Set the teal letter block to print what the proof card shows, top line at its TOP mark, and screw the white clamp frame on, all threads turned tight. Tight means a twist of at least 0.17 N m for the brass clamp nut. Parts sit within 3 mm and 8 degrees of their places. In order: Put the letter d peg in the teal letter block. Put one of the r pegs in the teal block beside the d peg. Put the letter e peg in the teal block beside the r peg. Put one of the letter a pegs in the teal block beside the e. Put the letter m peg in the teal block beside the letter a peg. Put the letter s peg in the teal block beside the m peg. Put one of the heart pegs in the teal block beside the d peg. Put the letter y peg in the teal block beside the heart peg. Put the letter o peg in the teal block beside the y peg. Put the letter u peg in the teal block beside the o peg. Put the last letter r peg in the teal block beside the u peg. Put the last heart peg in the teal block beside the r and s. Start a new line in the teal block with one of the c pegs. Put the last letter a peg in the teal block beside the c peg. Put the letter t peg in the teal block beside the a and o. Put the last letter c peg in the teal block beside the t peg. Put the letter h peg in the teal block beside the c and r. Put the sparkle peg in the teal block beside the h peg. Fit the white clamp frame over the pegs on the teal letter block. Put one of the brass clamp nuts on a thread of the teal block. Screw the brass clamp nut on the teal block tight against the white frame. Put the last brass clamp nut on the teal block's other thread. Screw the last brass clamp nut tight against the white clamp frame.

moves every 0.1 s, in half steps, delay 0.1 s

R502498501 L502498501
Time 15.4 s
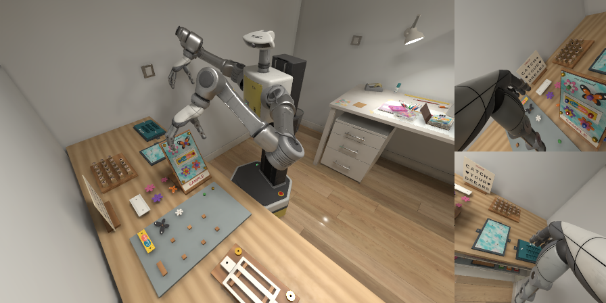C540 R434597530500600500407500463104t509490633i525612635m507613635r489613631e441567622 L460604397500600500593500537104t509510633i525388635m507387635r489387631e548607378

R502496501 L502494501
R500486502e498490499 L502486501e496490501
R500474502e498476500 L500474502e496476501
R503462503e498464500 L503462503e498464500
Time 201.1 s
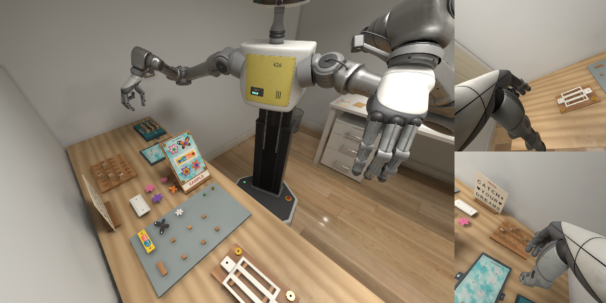C540 R385603474504600504423506437041t514522634i526580635m507579635r489543572e431596560 L566561317500600500550500587104t509510633i525388635m507387635r489387631e648564356

B528559511
B529562511
B530563512
B531565512
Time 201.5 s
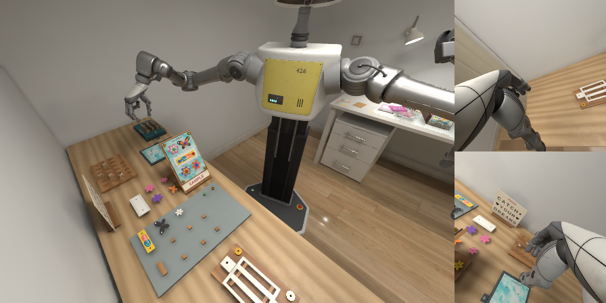C540 R402603445504600504425506434041t514522634i526580635m507579635r489543572e445596532 L588561294500600500547500588104t509510633i525388635m507387635r489387631e669564336

B531566512
B531566512
B531567513
B531566512
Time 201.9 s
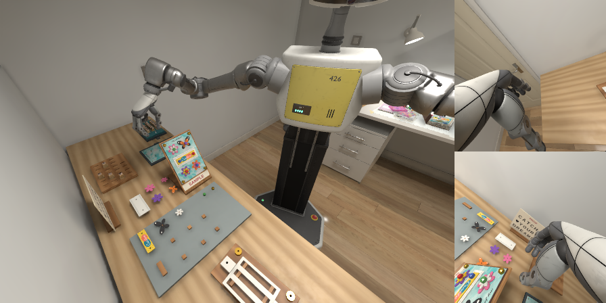C540 R422603413504600504427506432041t514522634i526580635m507579635r489543572e462596502 L614561269500600500543500590104t509510633i525388635m507387635r489387631e693564314

B531566512
B530565512
B530564512
B529561511
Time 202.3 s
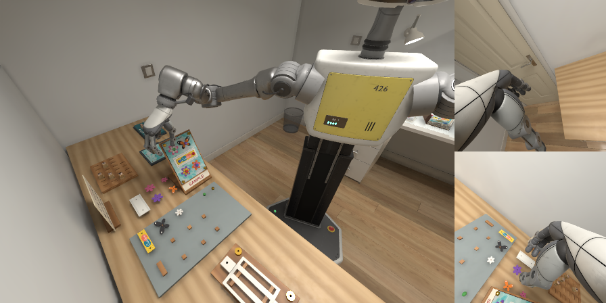C540 R444603382504600504430506429041t514522634i526580635m507579635r489543572e480596472 L641561245500600500540500592104t509510633i525388635m507387635r489387631e718564293

B528559511
B526556510
B525554510
B524550509
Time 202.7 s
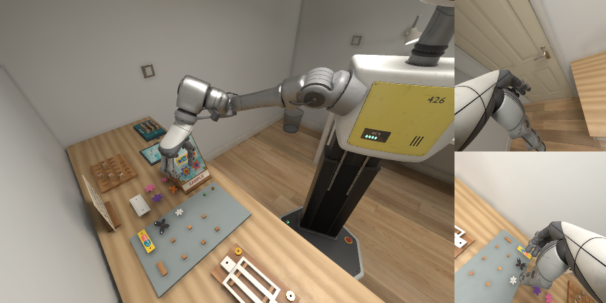C540 R464603355503600505432506427041t514522634i526580635m507579635r489543572e498596446 L666561224500600501537499593104t509510633i525388635m507387635r489387631e741564275

B522546509
B520543508
B518539507
B516534506
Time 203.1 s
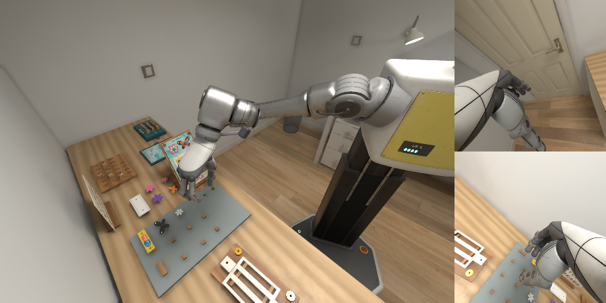C540 R481603333503600505434506425041t514522634i526580635m507579635r489543572e512596426 L687561208500600501534499594104t509510633i525388635m507387635r489387631e760564261

B514529506
B512524505
B510520503
B507515502
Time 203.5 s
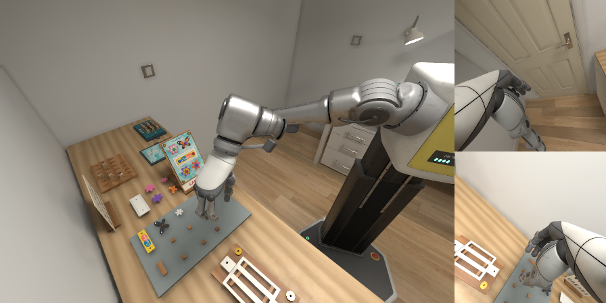C540 R492603320503600505436506424041t514522634i526580635m507579635r489543572e522596413 L700561199500600501533500595104t509510633i525388635m507387635r489387631e772564253

B504510502
hold
hold
R497500505
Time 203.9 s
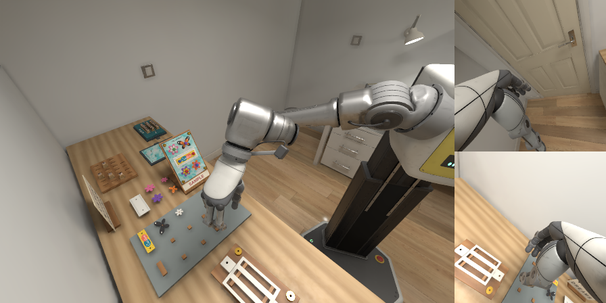C540 R497603315503600505436506423041t514522634i526580635m507579635r489543572e525596409 L705561195500600501532499595104t509510633i525388635m507387635r489387631e777564250

hold
hold
hold
hold
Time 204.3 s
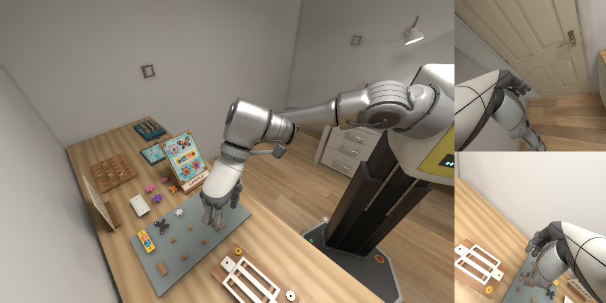C540 R496603316503600505436506423041t514522634i526580635m507579635r489543572e525596409 L704561196500600500532500595104t509510633i525388635m507387635r489387631e776564250

hold
hold
hold
R502526500
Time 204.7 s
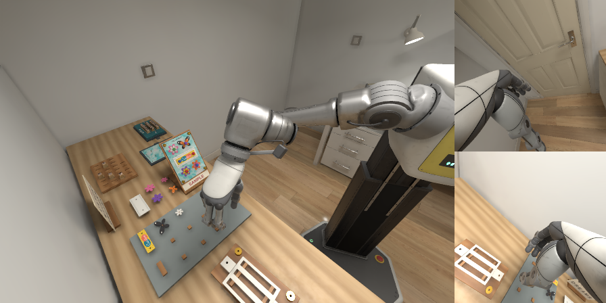C540 R496603316503600505436506423041t514522634i526580635m507579635r489543572e525596409 L704561196500600500532500595104t509510633i525388635m507387635r489387631e776564250

R501556498499502502500
R500580498497502503500
R500594498497502503500
R500602498497502503500
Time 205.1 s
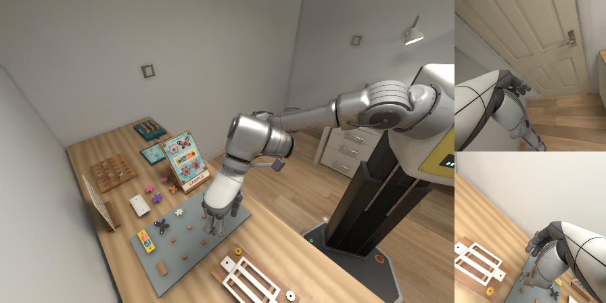C540 R495614315502600504435504424041t514522634i526580635m507579635r489543572e529602410 L704561196500600500532500595104t509510633i525388635m507387635r489387631e776564250

R499602496495502503500
R499602496495502503500
R499602496495502503500
R499600496495504503500
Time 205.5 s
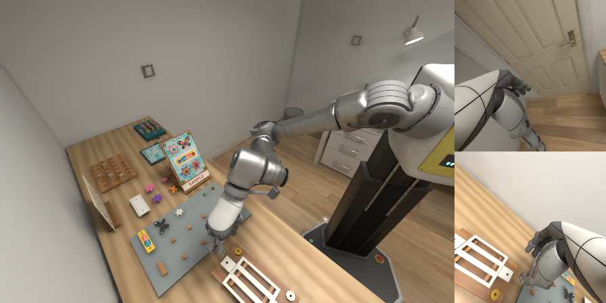C540 R495637314501600501434501425041t514522634i526580635m507580635r489543572e537614412 L704561196500600500532500595104t509510633i525388635m507387635r489387631e776564250

R500596498497504505500
R500582498497502505500
R500566498
R502550500
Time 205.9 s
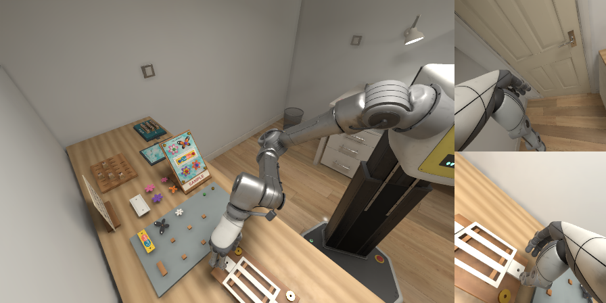C540 R494657313498600499433498426041t514522634i526580635m507580635r489543572e546624412 L704561196500600500532500595104t509510633i525388635m507387635r489387631e776564250

R502538501
R500520502498502500500
hold
hold
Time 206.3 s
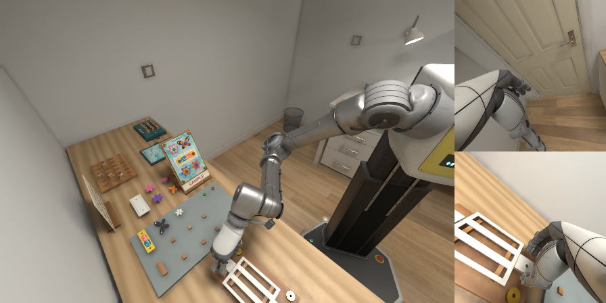C540 R494666313498600498432497427041t514522634i526580635m507580635r489543572e550628411 L704561196500600500532500595104t509510633i525388635m507387635r489387631e776564250

R500508502
R499518504
R499520502
R499514502
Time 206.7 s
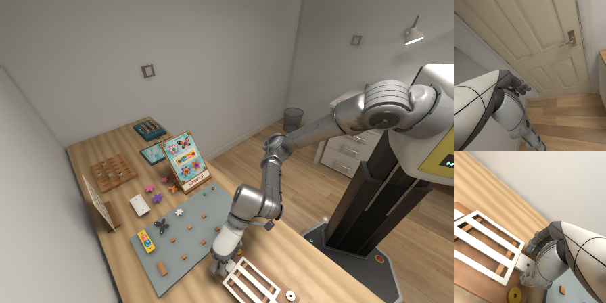C540 R494668313498600498432497427041t514522634i526580635m507580635r489543572e551629411 L704561196500600500532500595104t509510633i525388635m507387635r489387631e776564250

R500506502
hold
hold
R500498502t500503500i500499500m500499500
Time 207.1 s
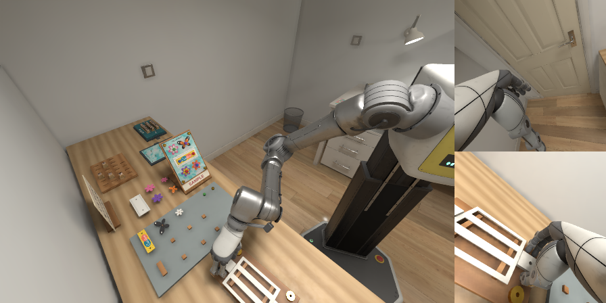C540 R494670313498600498432497427041t514522634i526580635m507580635r489543572e552630411 L704561196500600500532500595104t509510633i525388635m507387635r489387631e776564250

R500500502t501506500i500495500m500495500
Rt501509500i500492500m500492500
Rt502510500i500490500m500490500
Rt500501499i500499500m500499500
Rt501512497i499497499m500497498r500500498
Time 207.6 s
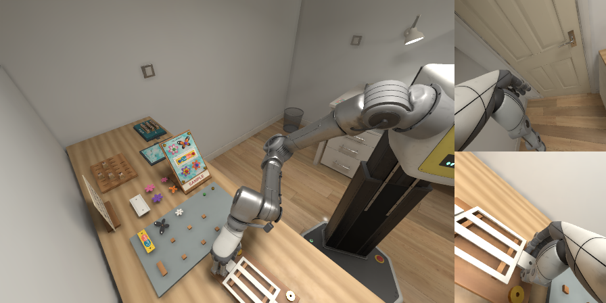C540 R494670313498600498432497427030t515527635i526574636m507574636r489543572e552630411 L704561196500600500532500595104t509510633i525388635m507387635r489387631e776564250

Rt502523492i499492497m500492496r500500497
Rt503529490i498487496m500488495r500500497
Rt502527491m499487495r500500497
Rt502527491i498485496m499485495r500500497
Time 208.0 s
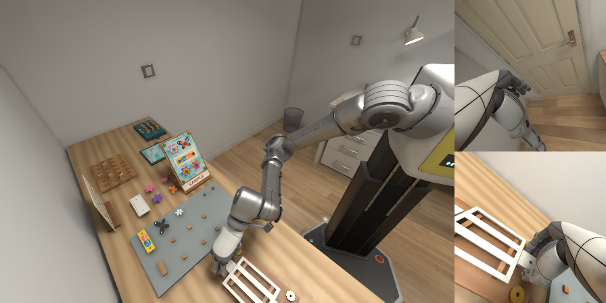C540 R494670313498600498432497427028t515530634i526574635m507575635r489543569e552630411 L704561196500600500532500595104t509510633i525388635m507387635r489387631e776564250

Rt502527491m499486495r500500497
Rt502527491r500500497
Rt502528490r500501497
Rt502528490r500501497
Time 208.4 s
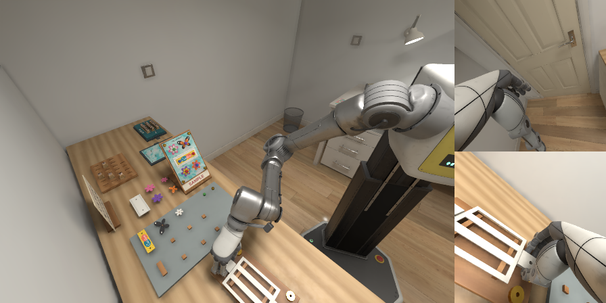C540 R494670313498600498432497427028t515529634i525574635m507574635r489543565e552630411 L704561196500600500532500595104t509510633i525388635m507387635r489387631e776564250

Rt502528491r500501497
R500494502t502527491
R500488502t502528491r500501498
R500482502t502528490r500502499
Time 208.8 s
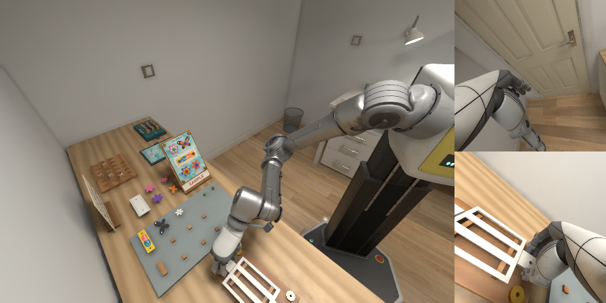C540 R494670313498600498432497427028t515529634i525574635m507574635r489545562e552630411 L704561196500600500532500595104t509510633i525388635m507387635r489387631e776564250

R500480502t502528490
R502478501t502528490
R502474500t502528490
R500468500t502527491
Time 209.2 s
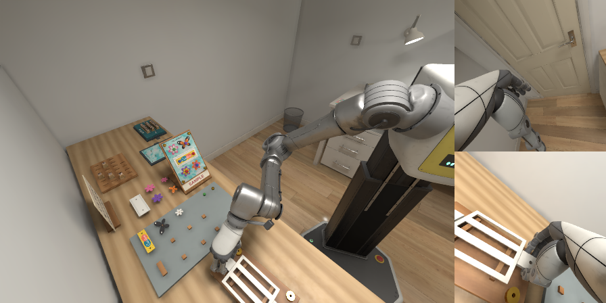C540 R494666313498600498432497427028t515529634i525574635m507574635r489546561e551629411 L704561196500600500532500595104t509510633i525388635m507387635r489387631e776564250

R500458502t502527491
R498442509t502527491
R493428514500498500500t502527491
R487414524t502527491
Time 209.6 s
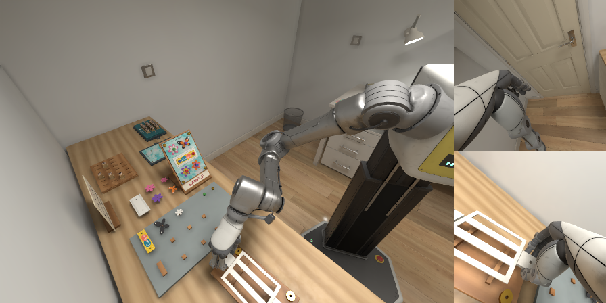C540 R494657313498600498432497427028t515529634i525574635m507574635r489547561e547625412 L704561196500600500532500595104t509510633i525388635m507387635r489387631e776564250

R482406535500496500500t502527491
R477402540t501527491
R477402540500498498500t501527491
R477404540500498498500t501527491
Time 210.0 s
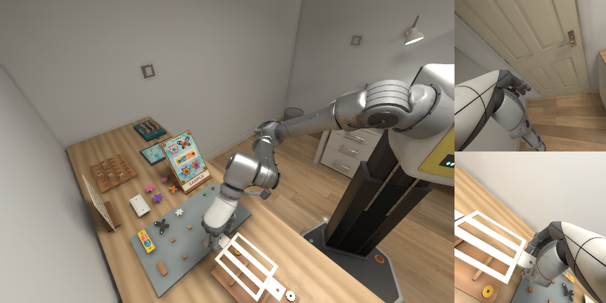C540 R489638320497600497434496425028t515529634i525574635m507574635r489547561e541614418 L704561196500600500532500595104t509510633i525388635m507387635r489387631e776564250

R475404543500496500500t501527491
R475404543t501527491
R475404543500498500500t501527491
R477404542500498498500t501527491
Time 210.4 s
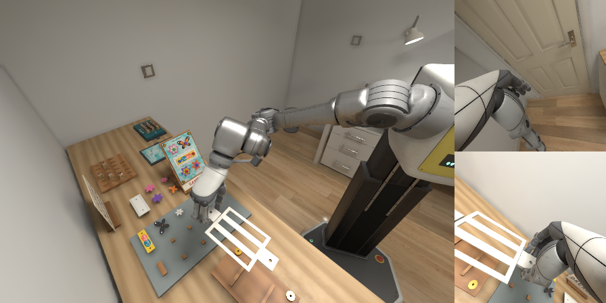C540 R484617329498600497435496424028t515529634i525574635m507574635r489547561e537602423 L704561196500600500532500595104t509510633i525388635m507387635r489387631e776564250

R479408540500498498500t501527491
R480420536502498500500t501527491
R484434528502498500500t501527491
R492462516t501527491
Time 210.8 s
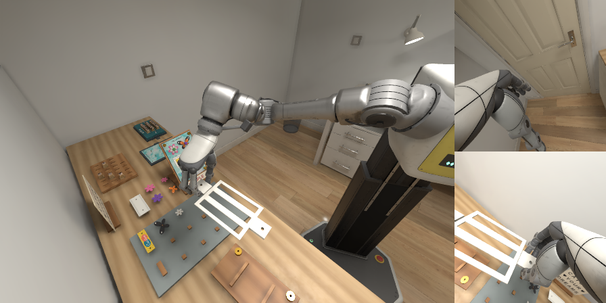C540 R479598337498600497437496423028t515529634i525574635m507574635r489547561e533592425 L704561196500600500532500595104t509510633i525388635m507387635r489387631e776564250

Rt501527491
R501498504500500500500t501527491
Rt501527491
R502498501t501527491
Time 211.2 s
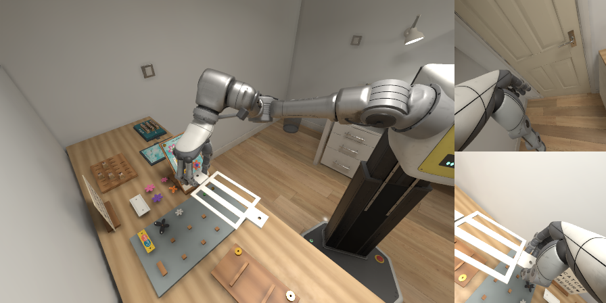C540 R477593339499600497437497422028t515529634i525574635m507574635r489547561e532590424 L704561196500600500532500595104t509510633i525388635m507387635r489387631e776564250

Rt501527491 B499497500
Rt500527491 B497493499
Rt500527491i499486496 B494488498
Rt500527491 B491483496
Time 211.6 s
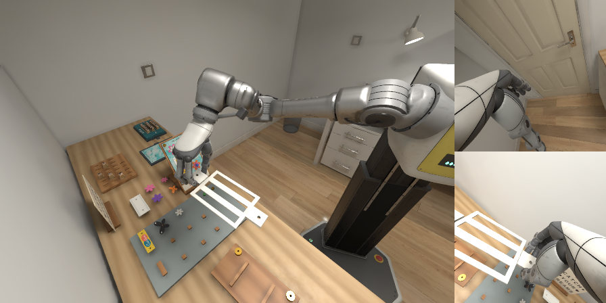C540 R477593340498600497437497422028t515529634i525574635m507574635r489547561e531590426 L703561196500600501532499595104t509510633i525388635m507387635r489387631e775564251

Rt500527491 B489477495
Rt500527491 B487472495
Rt500527491 B485467495
Rt500527491 B482463493
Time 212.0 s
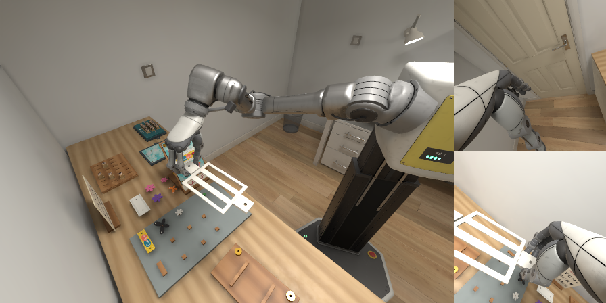C540 R469593350498600497436497423028t515529634i526574635m507574635r489547561e525590435 L693561204500600500534500594104t509510633i525388635m507387635r489387631e766564257

Rt500527491 B480459492
Rt500527491 B478456492
Rt500527491 B477452491
Rt500527491 B475448490
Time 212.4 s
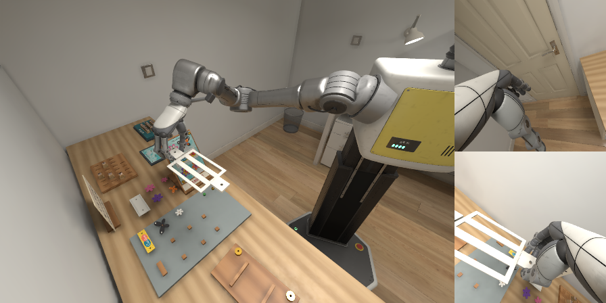C540 R455593368498600497434497425028t515529634i526574635m507574635r489547561e512590452 L676561217500600501536499593104t509510633i525388635m507387635r489387631e750564268

Rt500527491 B473445490
Rt500527491 B472442489
Rt500527491 B471440488
Rt500527491 B469438488
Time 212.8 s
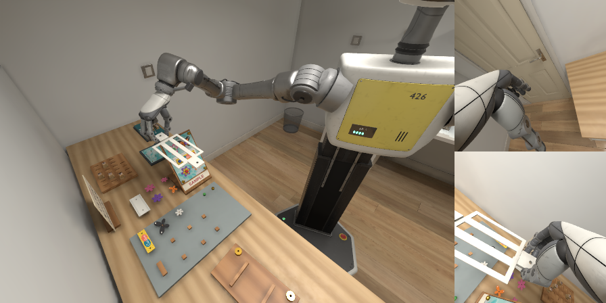C540 R436593393498600497432497427028t515529634i526574635m507574635r489547561e497590475 L652561235500600501539499592104t509510633i525388635m507387635r489387631e728564284

Rt500527491 B469436488
Rt500527491 B469435488
Rt500527491 B468434488
Rt500527491 B467434488
